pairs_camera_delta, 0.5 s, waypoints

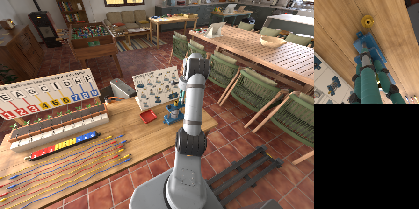R 190 -23 926, 0 71 70, 60 56 -57, 33. Camera 807, 0 -71 -70

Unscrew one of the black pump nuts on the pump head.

position x=+0 y=+0 z=+0 rotation rx=+0.0 ry=+48.4 rz=+47.4
